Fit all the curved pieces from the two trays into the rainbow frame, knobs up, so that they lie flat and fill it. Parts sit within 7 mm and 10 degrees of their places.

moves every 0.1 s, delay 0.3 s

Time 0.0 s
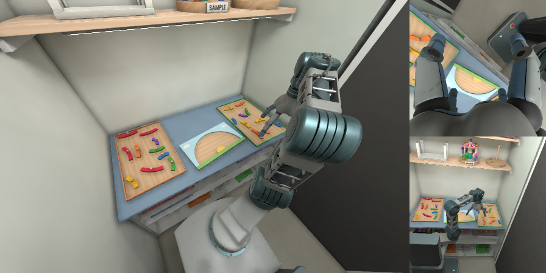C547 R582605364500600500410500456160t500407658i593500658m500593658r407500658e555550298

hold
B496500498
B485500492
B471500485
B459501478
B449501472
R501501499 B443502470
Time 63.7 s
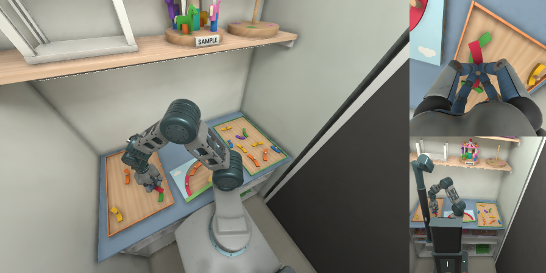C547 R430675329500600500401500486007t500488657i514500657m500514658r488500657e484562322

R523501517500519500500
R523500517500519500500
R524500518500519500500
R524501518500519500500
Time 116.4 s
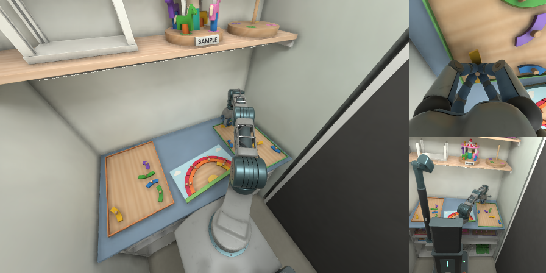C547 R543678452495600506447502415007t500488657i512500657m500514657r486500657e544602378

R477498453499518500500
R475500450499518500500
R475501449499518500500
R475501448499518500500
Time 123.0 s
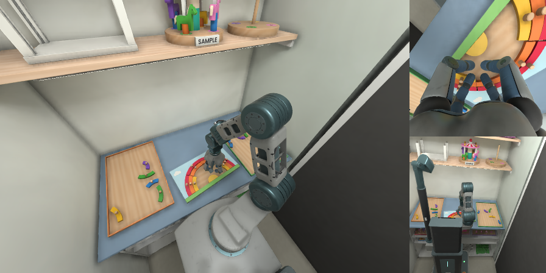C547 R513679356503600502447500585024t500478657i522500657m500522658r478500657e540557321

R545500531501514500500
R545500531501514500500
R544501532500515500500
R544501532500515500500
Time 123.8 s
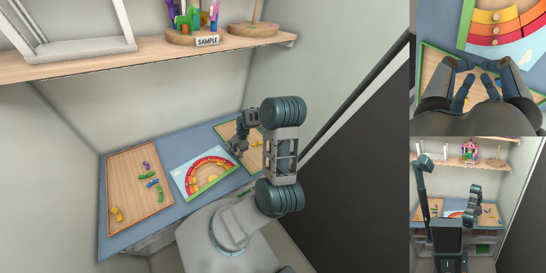C547 R553679384502600501488499599024t500478657i522500657m500522658r478500657e556563333

R544501532500514501500
R543501532500514500500
R542500529501514499500
R538501526501514500500
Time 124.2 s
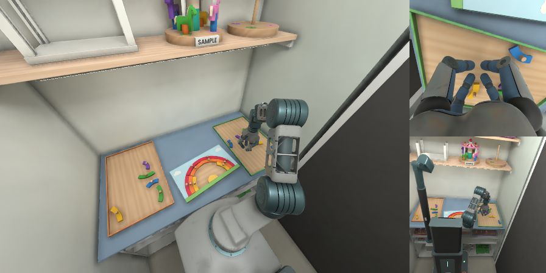C546 R572679397501600500509500600024t500478657i522500657m500522658r478500657e565570341

R530503521500513500500
R522504516500512500500
R513505510500509499500
R507506505501506499500
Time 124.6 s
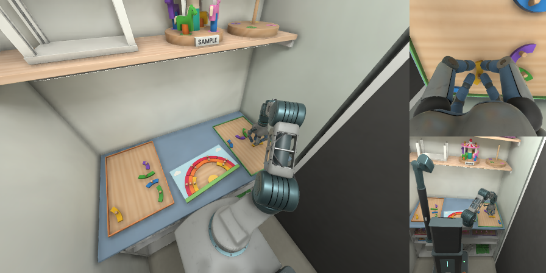C547 R590679409500600500529500596024t500478657i522500657m500522658r478500657e573578349

R503505502
R501503501
R500502500500500500500
hold
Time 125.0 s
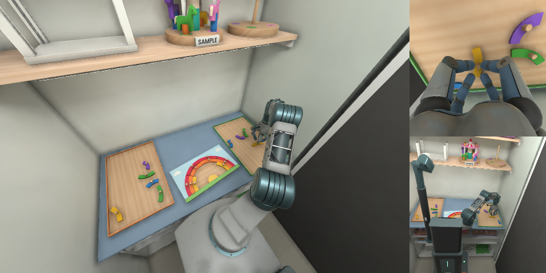C547 R596681414500600500542500591024t500478657i522500657m500522658r478500657e575583354

hold
hold
R500506500
R500512500
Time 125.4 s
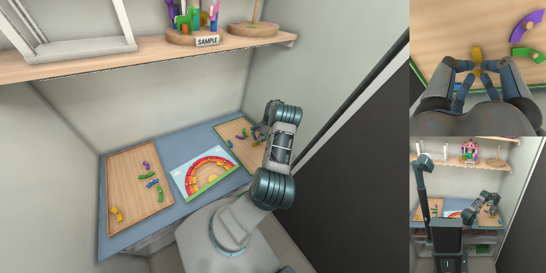C547 R597682415500600500542500591024t500478657i522500657m500522658r478500657e575584354

R500513500
R500511500t500504500i495500500m500495500r505500500
R499508500
R500505500t500505500m500495500
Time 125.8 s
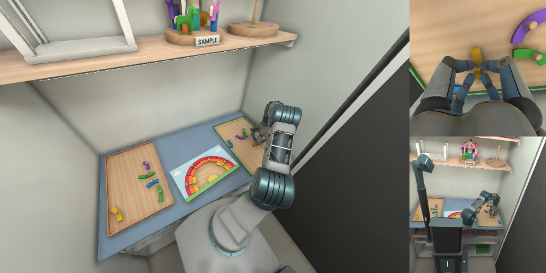C547 R597685415500600500542500591024t500478657i522500657m500522658r478500657e575585355

R500502501t500505500i495500500m500495500r505500500
R500501500t500505500i495500500m500495500r505500500
Rt500505500i495500500m500495500r505500500
R500500500t500499500i499500500m500499500r505500500
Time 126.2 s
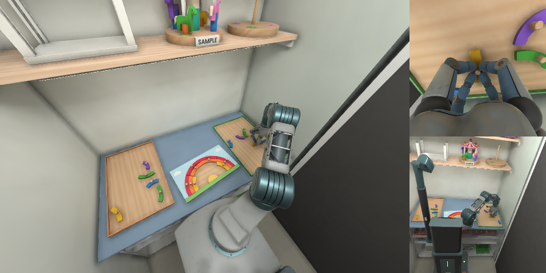C547 R597688415500600500542500591015t500483657i517500657m500517658r483500657e576586356

R500498500t500503498i495500497m500494497r505500497
R500495500t500507496i489500494m500488493r510500494
R500489500t500511495i484500491m500484491r514500491e500496495
R499484500500499500500e500495494
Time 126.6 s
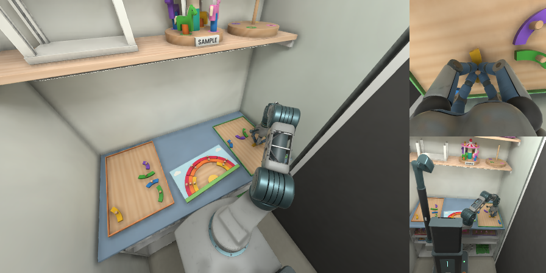C547 R597688415500600500542500591010t500485658i515500658m500515659r486500658e576586356

R497481498500498500500t500509495
R493480497500497500500
R486483492499496500500
R477488487499494500500
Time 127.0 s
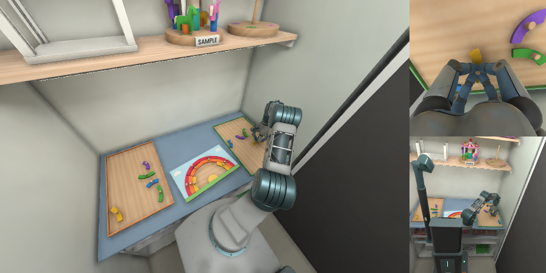C547 R596683415500600500542500591007t500487657i514500657m500513657r487500657e576585354

R467493483500493500500
R459496479500492500500
R454498475500492501500
R450499473500492501500
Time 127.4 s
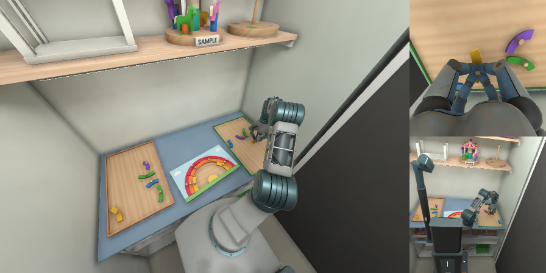C547 R589676411501600500535500594007t500487657i513500657m500513657r487500657e572578350

R449500472499492500500e479484481
R449500473499492500500e479487482
R450501473499492501500
R449501473500492501500
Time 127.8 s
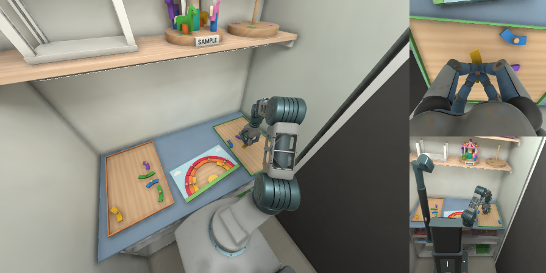C547 R569675400500600501524499597007t500487657i513500657m500513657r487500657e564569343

R449501473500492500500
R449500473499492500500
R450500474499492500500
R450501473499492501500
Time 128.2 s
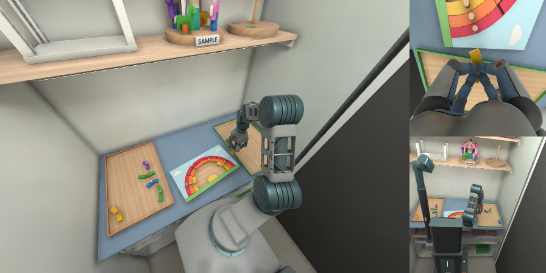C547 R548675389500600501512499599007t500487657i513500657m500513657r487500657e555563335

R449501473500492501500
R449500473500492500500e480498489
R449500473499492500500
R451500473499493501500
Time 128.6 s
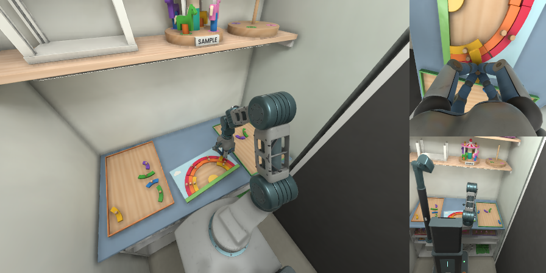C547 R530675379500600500502500600007t500487657i513500657m500513657r487500657e546559330

R452501476500492501500
R457501477500492500500
R466503481500493500500
R475505486499494500500
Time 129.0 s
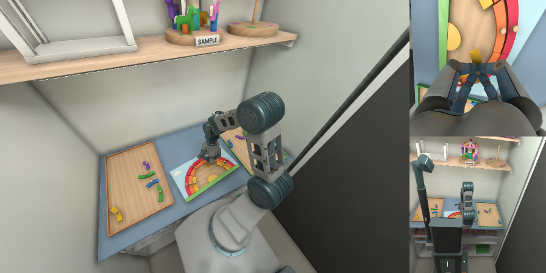C547 R506675366500600500490500599007t500487657i513500657m500513657r487500657e537558327

R484506492499495501500t500508496m501485491
R491506496500496501500
R497504499
R499503500
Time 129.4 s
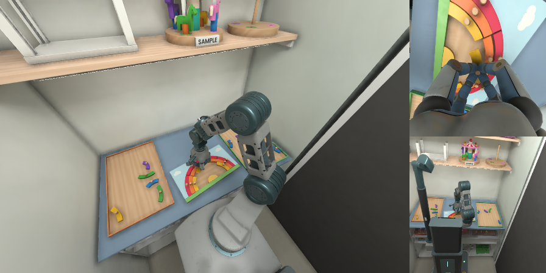C547 R493676359501600500481500598007t500487657i513500657m500513657r487500657e529558326

R500502500
hold
hold
R500506500i485500491m501485492
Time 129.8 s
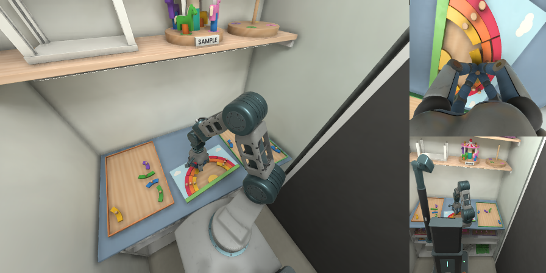C547 R491678358500600500477500597007t500487657i513500657m500513657r487500657e527559327

R500511499m501485492
R500513499m501485492
R500512500m501485492
R500511500i485500492m501485492
R499509500m501485492
